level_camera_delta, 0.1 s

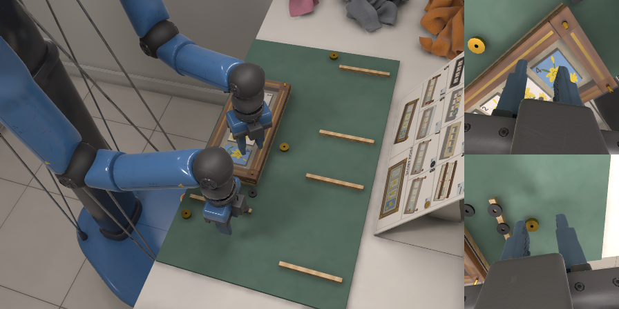R -120 977 505, 0 100 2, -33 2 -94, 34. L -67 982 711, -5 100 -2, -93 -6 -36, 34. Base. Camera 1074, -9 82 57, 99 11 0

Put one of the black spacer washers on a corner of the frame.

R501506486498500501500 L500509442500526496500 B500500500
